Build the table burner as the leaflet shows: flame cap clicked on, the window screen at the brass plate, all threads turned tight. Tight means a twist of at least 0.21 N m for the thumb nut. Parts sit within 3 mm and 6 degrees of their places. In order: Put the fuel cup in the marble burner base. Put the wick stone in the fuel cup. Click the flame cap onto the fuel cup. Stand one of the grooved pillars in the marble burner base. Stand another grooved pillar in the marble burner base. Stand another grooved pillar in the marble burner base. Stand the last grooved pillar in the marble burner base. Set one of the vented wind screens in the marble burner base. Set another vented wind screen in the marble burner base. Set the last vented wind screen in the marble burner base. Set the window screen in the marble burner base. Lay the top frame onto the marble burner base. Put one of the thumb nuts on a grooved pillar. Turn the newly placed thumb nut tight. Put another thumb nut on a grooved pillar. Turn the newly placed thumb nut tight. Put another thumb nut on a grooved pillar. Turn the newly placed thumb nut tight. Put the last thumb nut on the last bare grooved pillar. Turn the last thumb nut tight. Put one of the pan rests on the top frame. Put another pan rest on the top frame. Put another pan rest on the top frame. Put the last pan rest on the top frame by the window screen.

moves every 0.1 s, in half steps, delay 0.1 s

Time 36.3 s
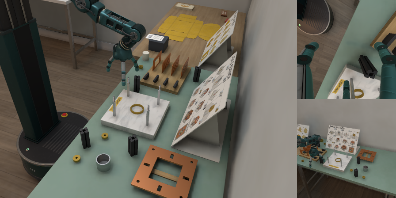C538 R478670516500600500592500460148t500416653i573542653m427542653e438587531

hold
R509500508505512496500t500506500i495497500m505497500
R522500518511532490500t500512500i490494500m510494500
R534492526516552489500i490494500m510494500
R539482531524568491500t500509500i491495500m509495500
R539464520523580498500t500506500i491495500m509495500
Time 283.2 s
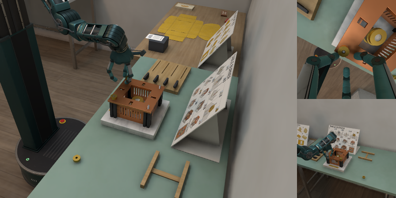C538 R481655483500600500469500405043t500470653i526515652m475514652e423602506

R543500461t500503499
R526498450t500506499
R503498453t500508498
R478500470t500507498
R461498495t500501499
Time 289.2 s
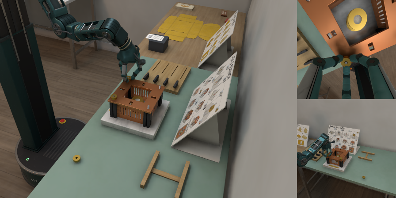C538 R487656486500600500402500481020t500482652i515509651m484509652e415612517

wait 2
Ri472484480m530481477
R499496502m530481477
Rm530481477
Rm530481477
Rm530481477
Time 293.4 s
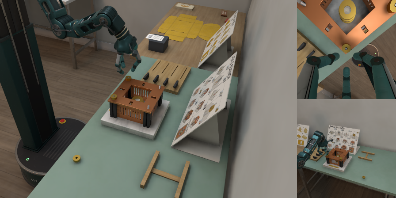C538 R483647494501600500400501503041t500471652i525514653m475514652e411616523

R450488610501466503500
R456496602502472501500
R466508578502480501500
R478522547502488501500
R489522521502494501500
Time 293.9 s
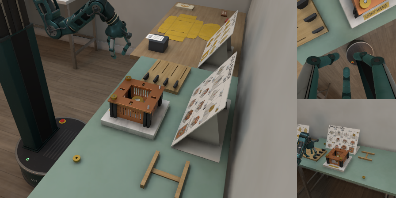C538 R470644521501600499403500476041t500471652i525514653m475515652e399622534

R497512508
hold
hold
hold
hold
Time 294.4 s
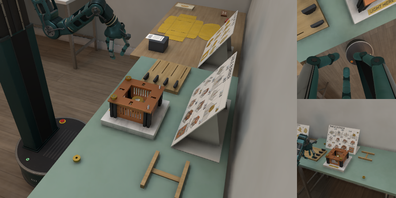C538 R469647524500600500403500474041t500471652i525514653m475515652e397622535

R498500499
hold
R501502498
hold
R500500500
hold
B501500500
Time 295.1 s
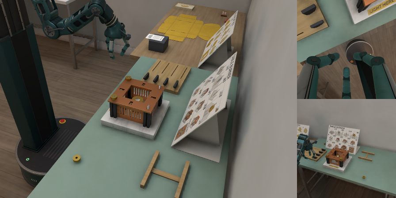C538 R469647524500600500403500474041t500471652i525514653m475515652e397622535

B506500500
B515500500
B525500500
B535500500
B545500500
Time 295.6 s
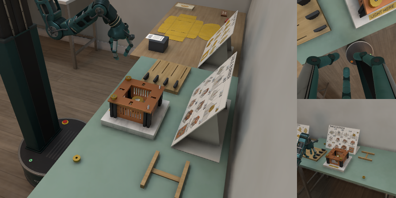C538 R475647522501600500403501474041t500471652i525514653m475515652e402622533

B553500500
B558500500
B563500500
B567500500
B568500500
